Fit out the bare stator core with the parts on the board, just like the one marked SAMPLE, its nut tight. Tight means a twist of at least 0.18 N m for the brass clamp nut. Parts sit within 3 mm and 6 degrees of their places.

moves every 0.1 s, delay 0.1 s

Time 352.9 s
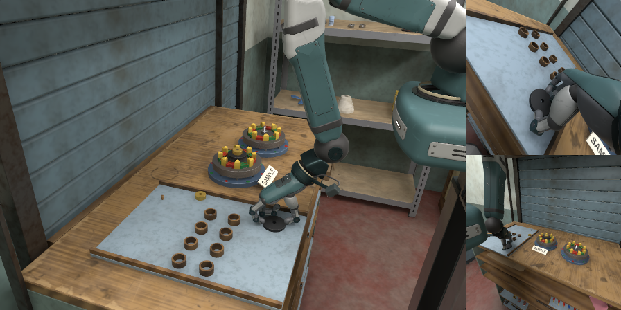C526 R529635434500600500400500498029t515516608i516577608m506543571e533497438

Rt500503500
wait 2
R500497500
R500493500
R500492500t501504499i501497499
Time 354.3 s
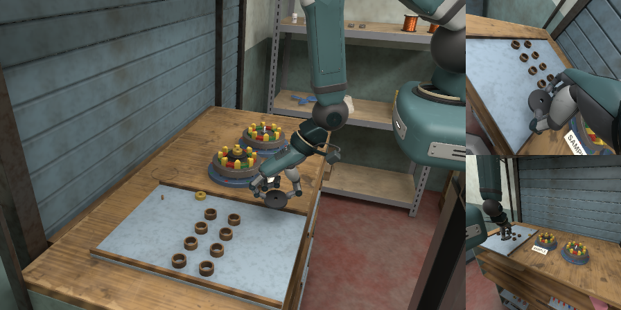C526 R529615437508600501400508499029t517517607i516578608m507544565e546472441

R499494554502513500500
R501499558504514505500
R502500559505514508500
R502501559505514507500
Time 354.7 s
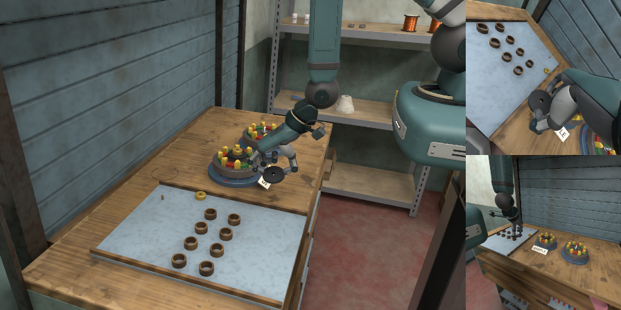C526 R528611457510599501402510518029t517517607i516578608m507544564e552467455

R501501560505514505500
R502501560503514503500
R502501560502514501500m500501499
R502500560501514500500
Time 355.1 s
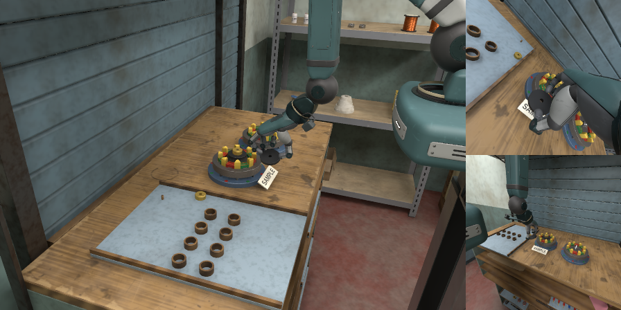C526 R528611481504600505407501538029t517517607i516578608m507544564e556470470

R502500560501514500500
R502500560500514501500
R502500560500514501500
R502500560500513501500
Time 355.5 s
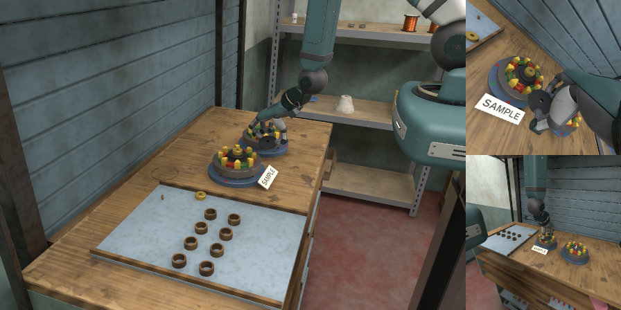C526 R528611505504600505417501556029t517517607i516578608m507545563e562471481

R502500559499513501500
R502500559499513502500
R502500558499512502500
R502501553499511502500
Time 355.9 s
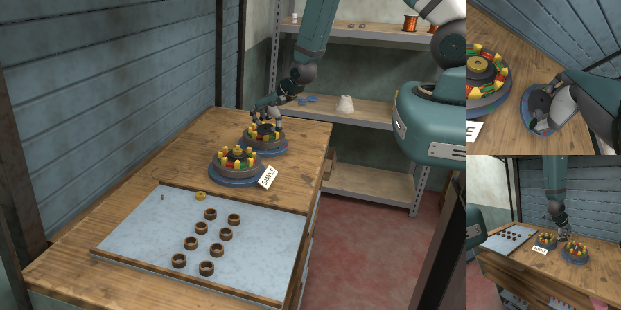C526 R528611529503600502429501571029t517517607i516578608m507545563e567474491

R502502544499510502500
R502506529500506502500
R502511514500503501500
R501508504
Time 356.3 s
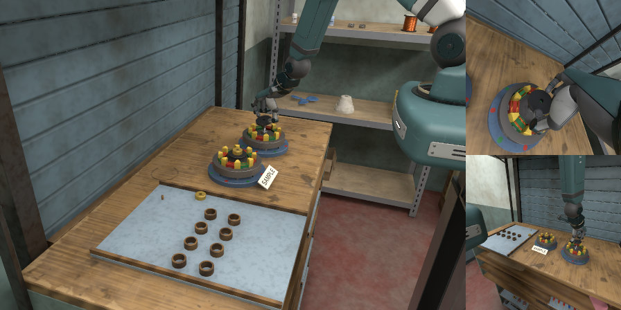C526 R528612547500600499440501580029t517517607i516578608m507545563e570479498

R501503501
R501500500
hold
hold
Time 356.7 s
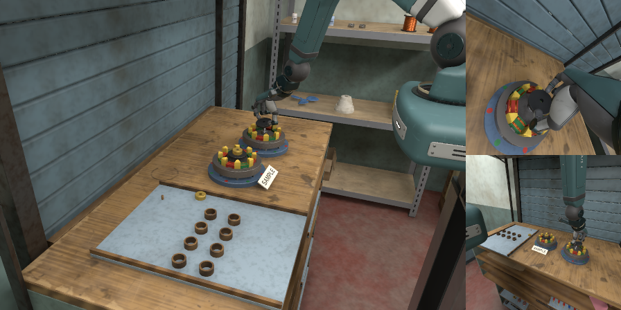C526 R528615548500600499440501580029t517517607i516578608m507545563e570481499

hold
R501500500499506504500
R502501501497511507500
R502502501495514509500
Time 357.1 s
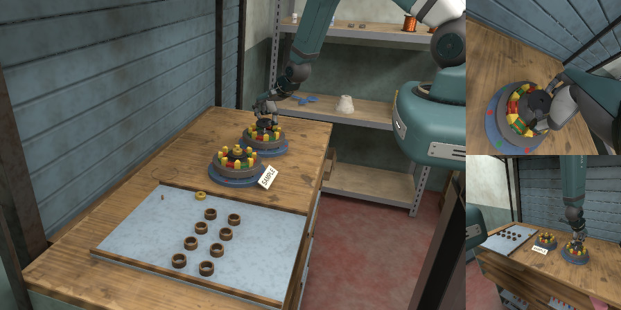C526 R528615548496600498445499583029t517517607i516578608m507545563e570481499

R502502500495515510500
R502502500495514509500
R502502500496512508500
R502503500498508505500
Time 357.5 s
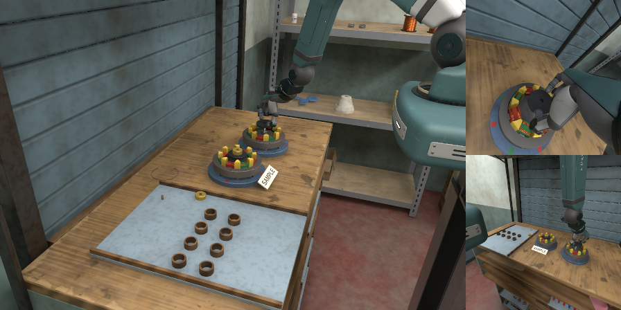C526 R529615548482598493463500593029t517517607i516578608m507545563e570482500

R501504500499503502500
R500505500
R500505500
hold
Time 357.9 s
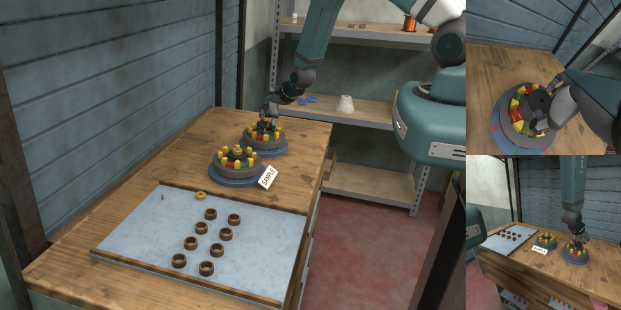C526 R529617548479597493468500595029t517517607i516578608m507545563e570483501

hold
hold
R499500499502494496500
R498497499503489492500
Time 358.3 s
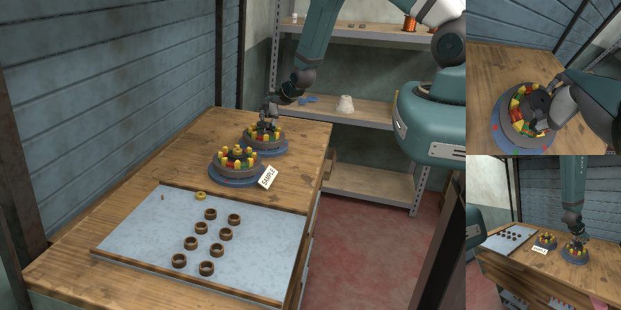C526 R529617548479598493467500594029t517517607i516578608m507545563e570484501

R498498499502491494500
R499501499
R500504500
R500504501
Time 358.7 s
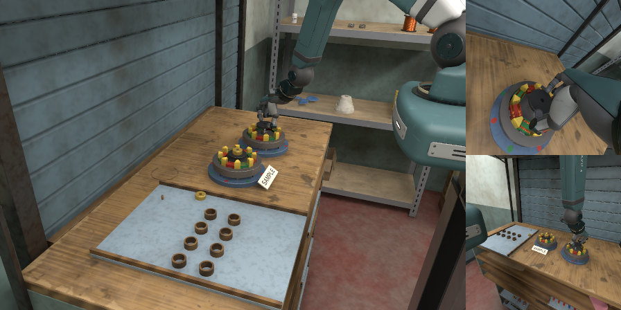C526 R529617548487599494458500591029t517517607i516578608m507545563e570483500

R500502500
hold
hold
R500503500t499508498
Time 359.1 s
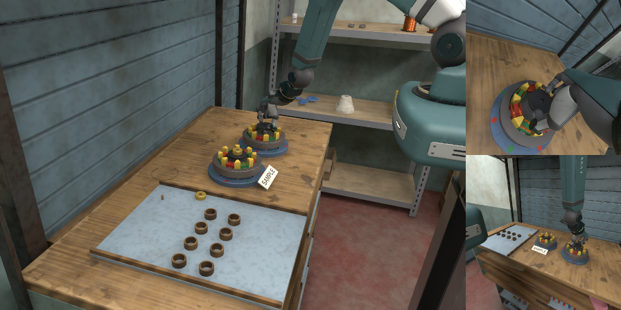C526 R529618548487599494458500591029t517517607i516578608m507545563e570484501

R500506500
R500508500
R500507501
R500504501
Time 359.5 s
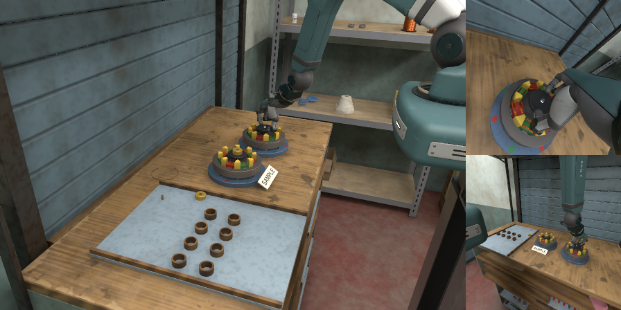C526 R529620548487599494458500591029t516517607i516578608m507545563e569486502

hold
hold
R500499500t500504499i501495499
R500497500t500501500i500500501
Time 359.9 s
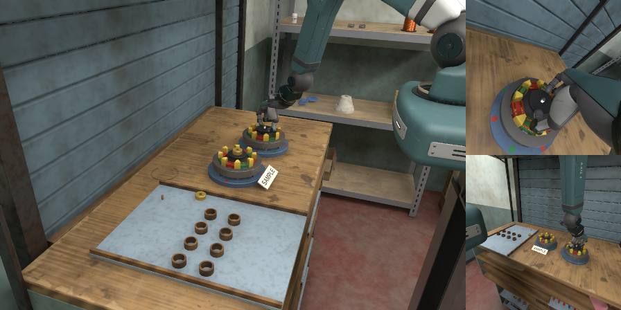C526 R529621548487599494458500591029t516517607i516577608m507545563e569487502

R500492500t500498500i500502501
R500487500t499495503i499505505
R500485500t499493507i499506507m500499503
R500486500t499495506m500499506
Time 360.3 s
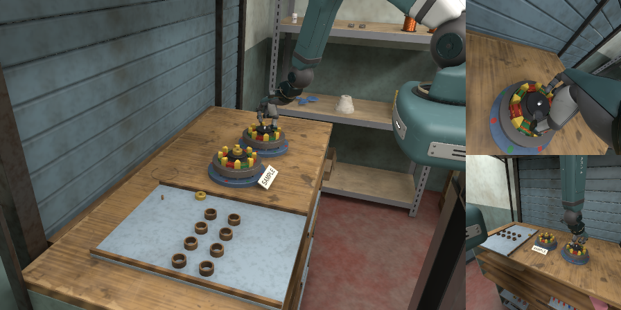C526 R529617548487599494458500591034t515514609i516581611m507545563e570484501

R500490500t500498503
Rt500499501m500500506
Rm500500506
hold
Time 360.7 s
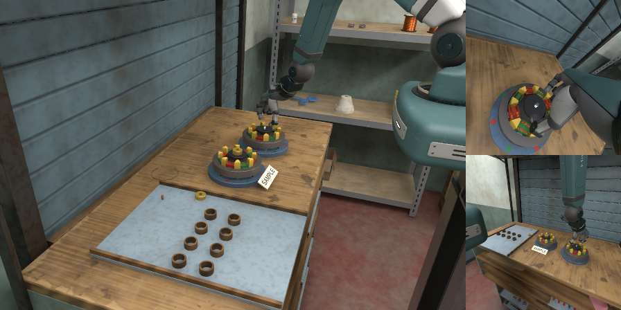C526 R529614548487599494458500591039t515510614i515584616m507544570e571481499

R499500499
R496497494501497499500
R491494485502492498500i500500499m500500501
R484494472505486496500
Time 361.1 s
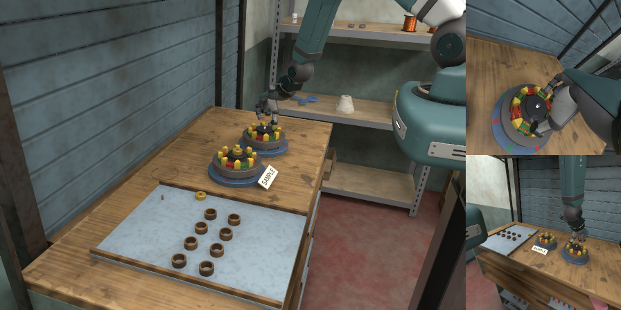C526 R528613546488599494455500589039t515510614i515584616m507544574e570480499

R477497460507480495500
R470499449508474494500
R466501440509470493500
R464501436510469493500
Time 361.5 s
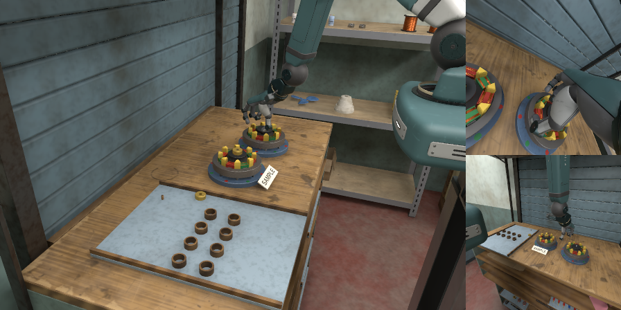C526 R518612528497600503429496570039t515510614i515584615m506544574e564477491

R464500435511469494500
R464500434511468496500
R464500433512468496500
R465501433512469497500
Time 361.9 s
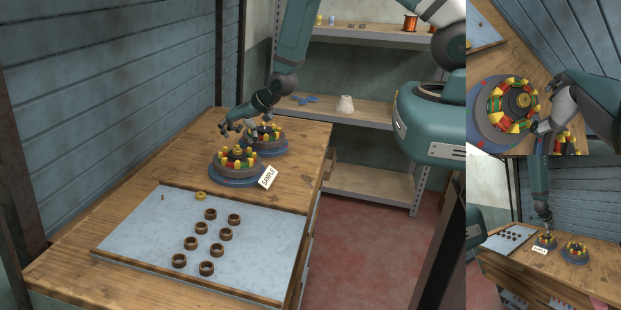C526 R504612503500598519405494530039t515510614i515584615m506544574e554476477

R465501433512469497500
R466501434512469498500
R467502436512470499500
R472507444511474500500
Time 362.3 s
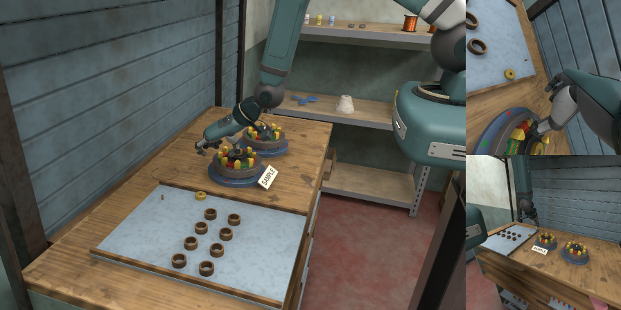C526 R490612477491593536401497484039t515510614i515584615m506544574e546477462

R478513455509480500500
R487518473505489500500
R495519488501496500500
R499512496
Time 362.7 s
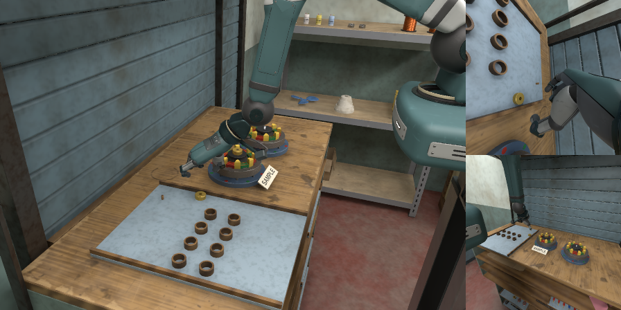C526 R482618462482589543408501460039t515510614i515584615m506544574e540483451

hold
hold
R500500499
hold
hold
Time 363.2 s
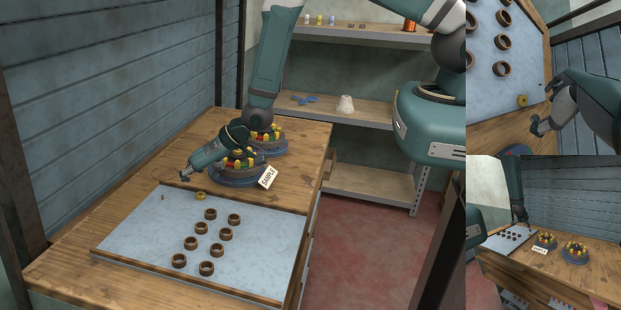C526 R482620461482589542408500460039t515510614i515584615m506544574e538486451

Ri500501502
Rt501496505i499506506
Rt503489509i499514510
Rt500482509i500515508
Rt499483504i502512503
Rt501489500i501508499
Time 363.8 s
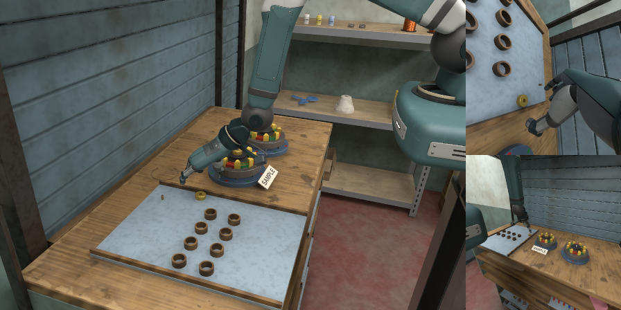C526 R482620461482589542408500460057t517499623i514598624m506544574e538486451

Rt500495499
hold
hold
Rt499500500
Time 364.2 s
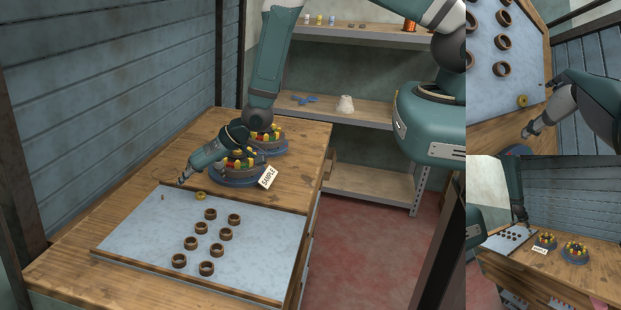C526 R482620461482589542408500460072t516488623i515606623m506544574e538486451

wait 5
R500504500t500504501i500496501
R500508499t500516501i500482502
R500510499t500516501
R499511499t500513500i500486500
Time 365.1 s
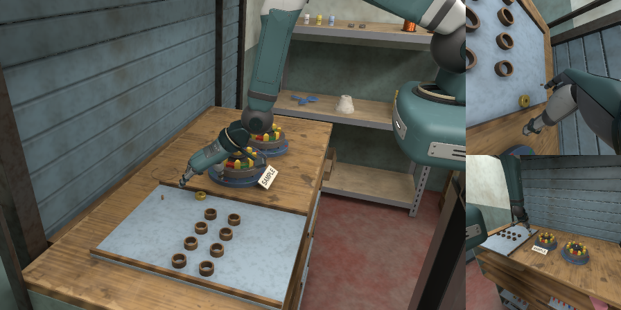C526 R482622461482589542408500460058t515497625i515595625m506544574e538487451

R499511499t500511500i500489500
R500511499t500513500i500488500
R500509499t500507500i500496500
R500509499t500504500i500496500
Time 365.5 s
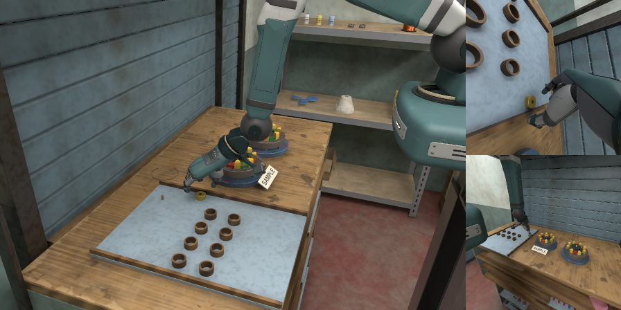C526 R482626461482589542408500460035t515512624i515580625m506544574e536491451

R500508500t500503500i500497500
R500508500
R500509500500499500500t501503500i500498500
R500508499t501503500i500496500
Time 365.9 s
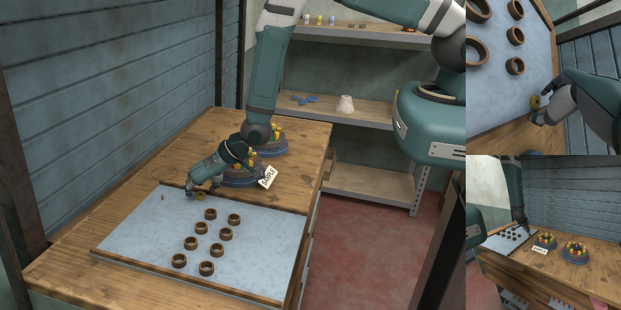C526 R482629461482589542408500460030t513515624i515577625m506544574e534494451

R500507499500500501500t503507499i501492499m500500497
Rt503511499i501489498
Rt504501501i500503500m500500501
Rt505499502m500500502
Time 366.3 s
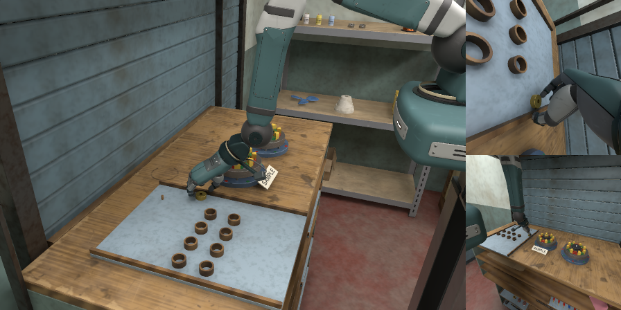C526 R482630461482589543409501460022t511519623i516568624m507544572e534495451

Rt507497502
Rt506503501i500496500
Rt505505500i500496500
Ri500496500
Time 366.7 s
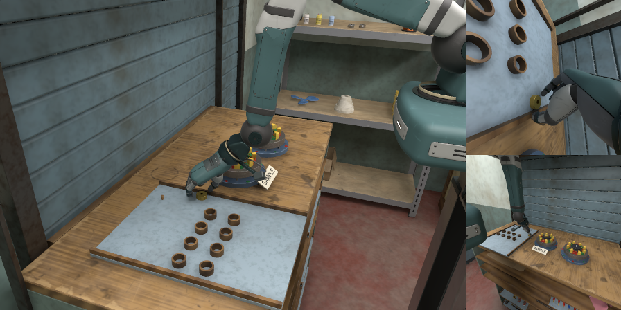C526 R482630461482589543409501460025t511519624i515573625m507544574e534495451

Ri500496500
Ri500496500
Ri500496500
Rt505499501i500496500
Ri500496500
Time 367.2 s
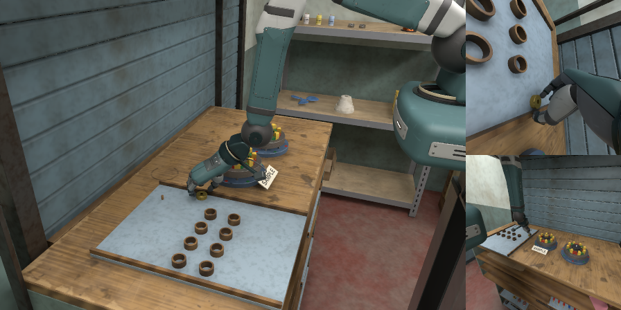C526 R482630461482589543409501460021t510520624i515568625m507544574e534495451

Ri500495500
Ri500495500
Ri500495500
Ri500499500
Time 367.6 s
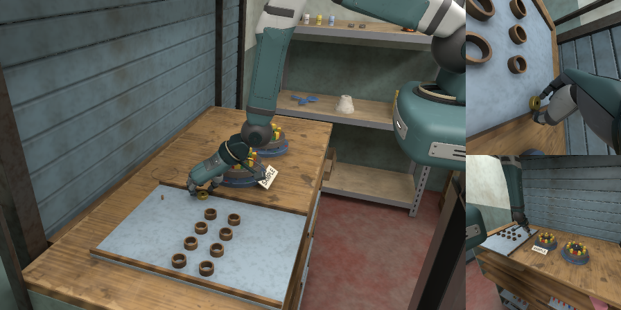C526 R482630461482589543409500460020t510519624i515564625m507544574e534495451

Rt505505500i500496499
Rt505510499i501493497m500500497
Rt505512499i501490497
Rm500500497
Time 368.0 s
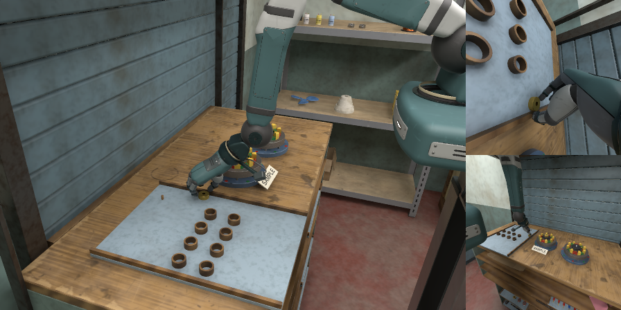C526 R482630461482589543409501460017t510520624i516560625m507544574e534495451

Rt506509499m500500497
Rm500500497
Rm500500497
Rm500500497
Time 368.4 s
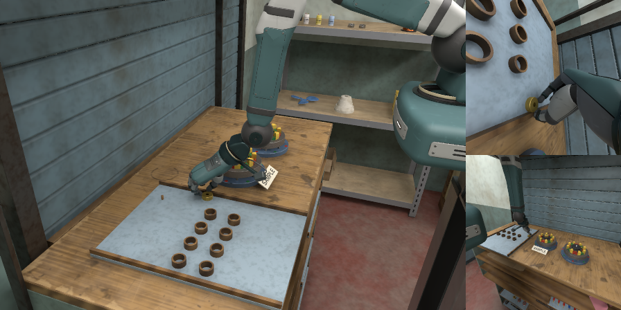C526 R482630461482589543409500460009t509524623i517553623m507544569e534495451

Rm500500497
Rm500500497
Rm500500497
hold
Rt506504500i499506501m500500501
Rt506498501i498516503
Rt506494501i498523502m499500506
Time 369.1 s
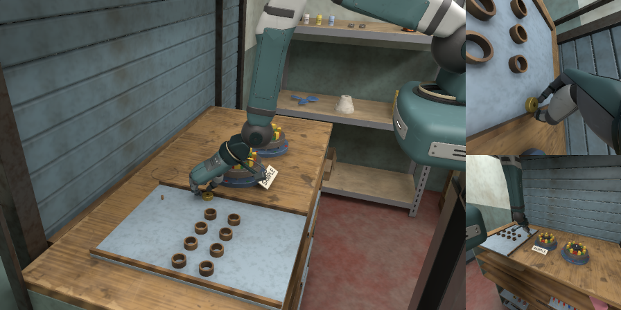C526 R482630461482589543409500460009t509524623i517553623m507544564e534495451

Rt507493502i499519502
Rt508493501
Rt509494501m500500502
Rt510494501m500499504
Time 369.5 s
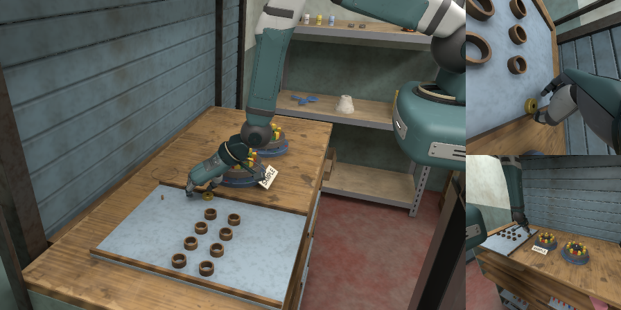C526 R482630461481589543409500459025t509520623i515576626m506544570e534495451

Rt511494502
Rt512494502
R501505498t513494502
Rt514494501
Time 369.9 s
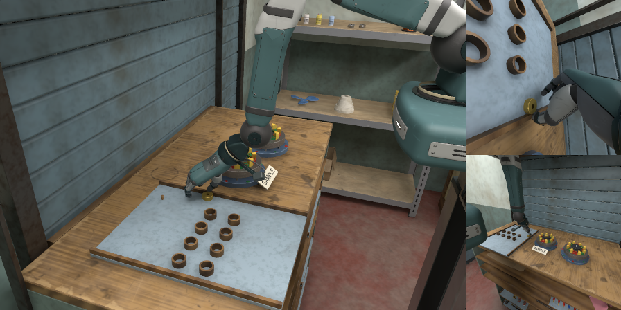C526 R481630461481588543409500459026t511519624i515577626m506543574e534495451

Rt514494501
Rt514494501
Rt515494501
R502505498t515494501
R502499498t516494501
R502491498498502500500
R503487499492508500500
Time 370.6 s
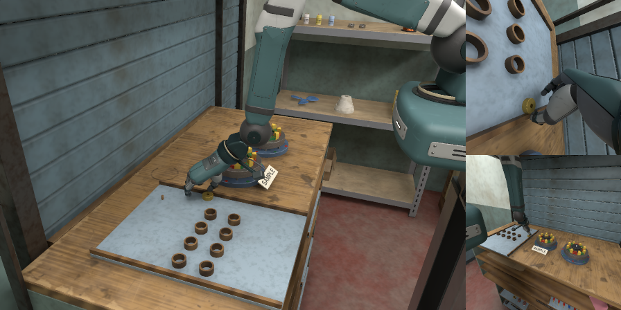C526 R481629461481588543409500459029t516516625i515577626m506543574e535494451

R503486500486516499500t507501499
R504488502480523499500t496504500
R505492504477528499500t490505500
R506495505476530499500t489504500
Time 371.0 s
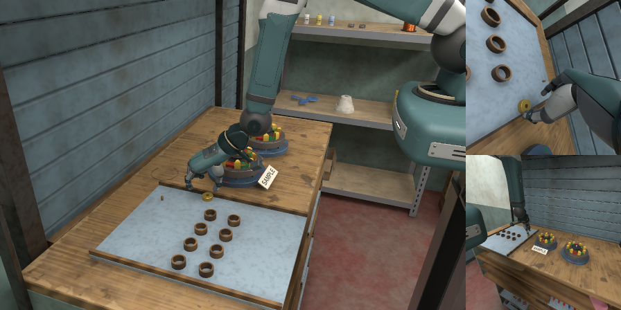C526 R483624461490595528402496479032t527513625i515577626m506543574e537488452

R506496505477529499500
R505497504481525499500
R504497503485520499500
R502498502492511499500
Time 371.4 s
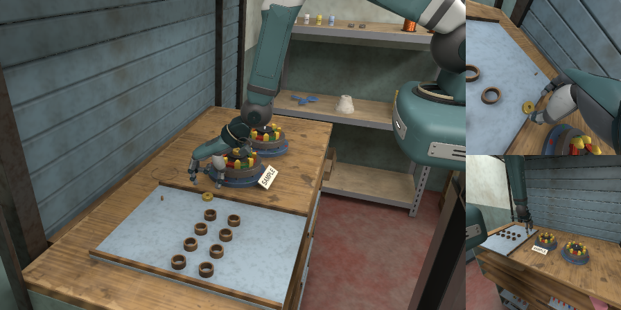C526 R486622461497600498402498522028t516517625i515577626m506543574e539486455

hold
hold
R500506499500500500500
R501512498
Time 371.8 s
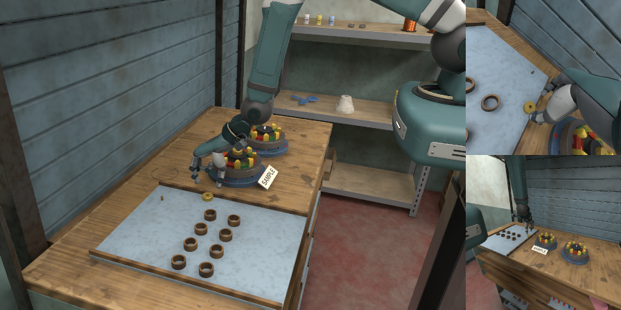C526 R486622461498600492405500531028t516517625i515577626m506543574e540485456

R501515497
R501514498500499500500
R500511499
R500509499
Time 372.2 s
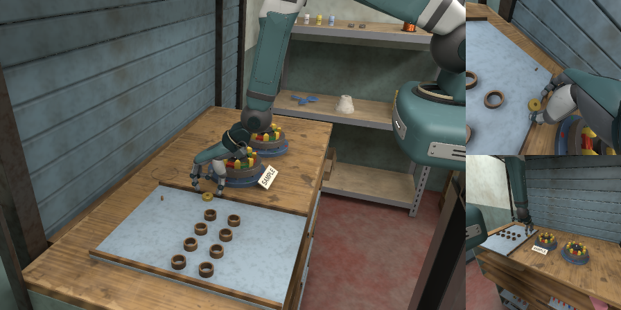C526 R486627461498600491405501531028t516517625i515577626m506543574e537490456

R500508500
R501508500
hold
R500501500
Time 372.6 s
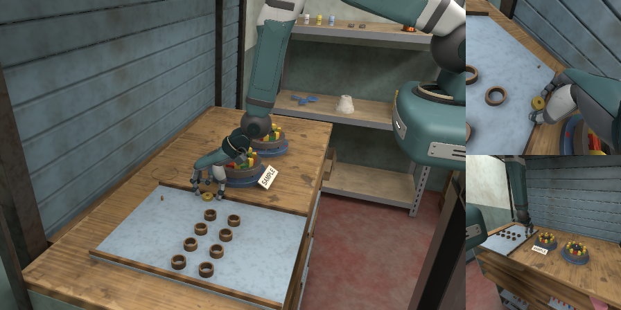C526 R486631460498600491405501531028t516517625i515577626m506543574e536493456

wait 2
Rt499505500i500494500
hold
Rt499505500
Rt500506500i500493500
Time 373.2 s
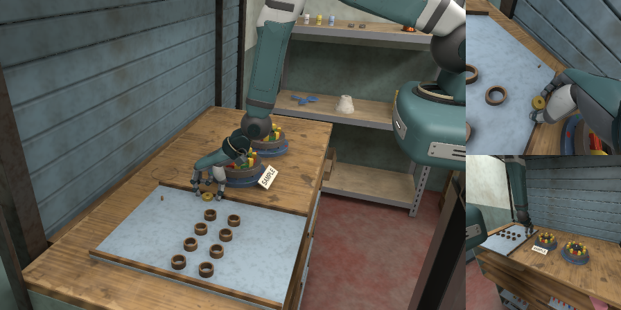C526 R486631460497600491405500531024t515519625i515574626m506543574e536493456

Ri500493500
Rt500506499i500493499
Rt500506499i500492499
Rt500506500i500493500
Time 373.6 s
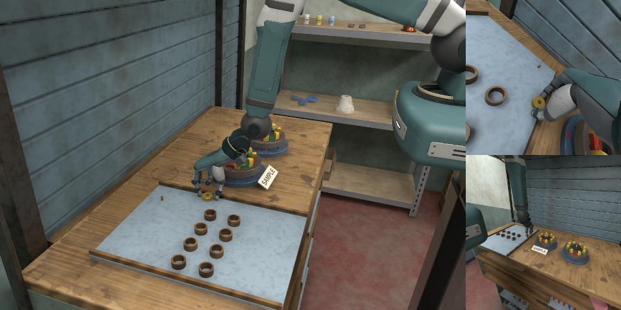C526 R486631460497600491405500531016t515525625i515569626m506543574e536493456

Rt500501500i500499500
Rt500503499i500496499
Rt500506498i501492497m500500498
Rt501510497i502489496m500500497
Ri502490497
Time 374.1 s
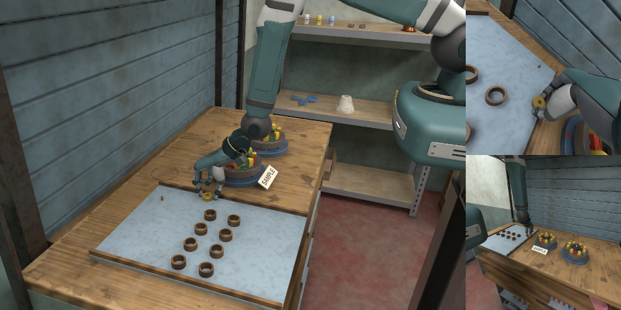C526 R486631460497600491405500531012t515527624i515566626m506543574e536493456

Rt501511498i502490498m500500497
Ri501490498m500500497
Rm500500497
Rm500500497
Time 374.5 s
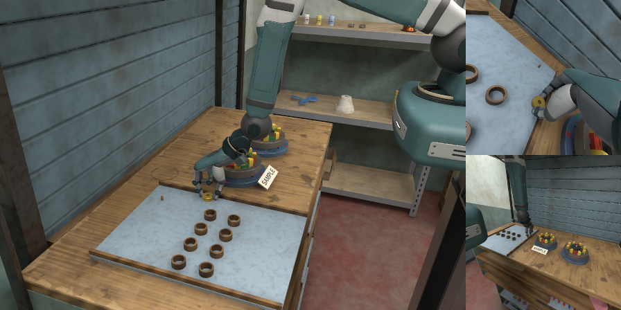C526 R487631460498600491405500531011t515528624i516565625m506543570e536493456

R500498500
R500494500m500500497
R500487500
R500482500t501510497m500500497
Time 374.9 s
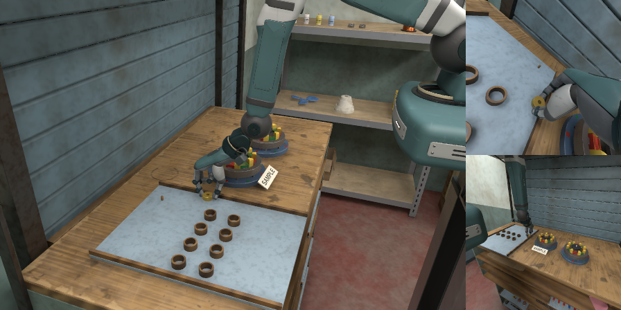C526 R486630460498600491405500531011t515528625i515565625m506543567e536492456

R500473501
R500463501
R504459508500502500500m500501499
R511465521500505500500
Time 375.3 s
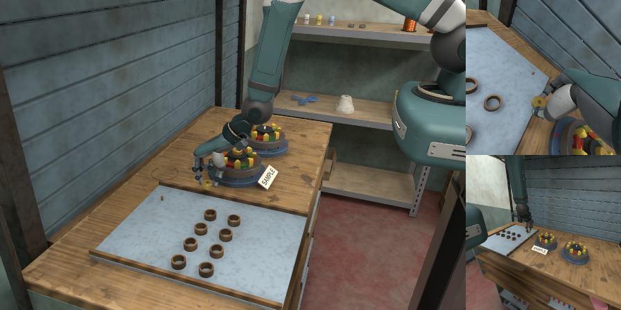C526 R486619461497600491405500531011t515528624i515565625m506543564e541482455

R518477536500509500500
R523490547500512500500
R525497553500513499500
R526500554501513499500
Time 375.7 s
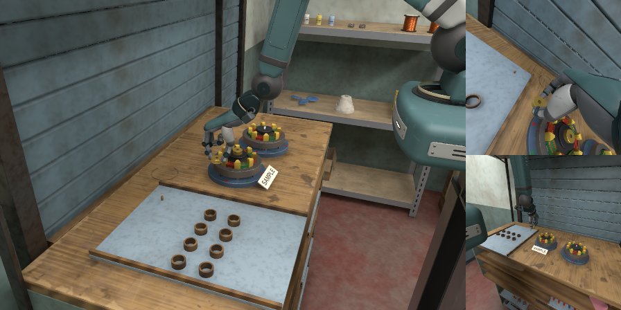C526 R493608474496600492409500542012t515528624i515565625m506544563e549473461

R527500555501513500500
R528500556501513500500
R528500557501513499500
R528500557501513499500
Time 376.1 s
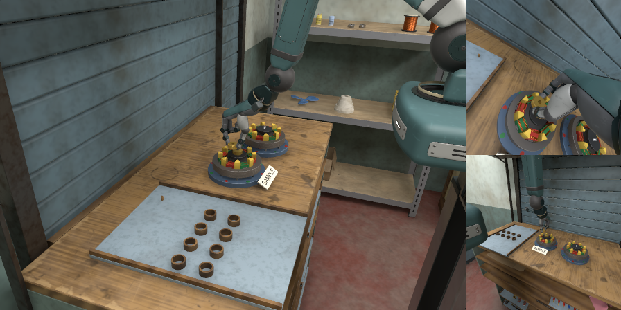C526 R504608496495600493419500559012t515528624i515565625m506544563e555472473

R528500556500513500500
R528500556500514500500
R528500556500513500500
R529501555500513500500
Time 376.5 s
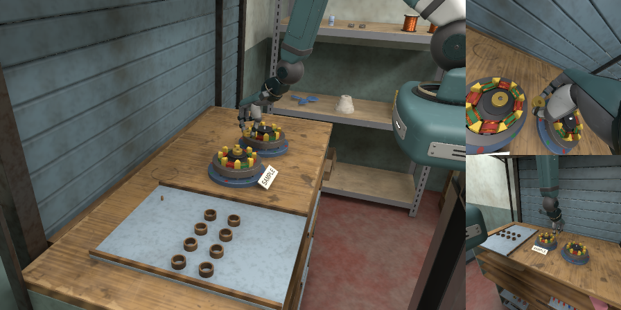C526 R515608519494600494432500574012t515528624i515565625m506544563e562473484

R528500554501512500500
R526500551500512500500
R521503541500509500500
R514508525501506500500
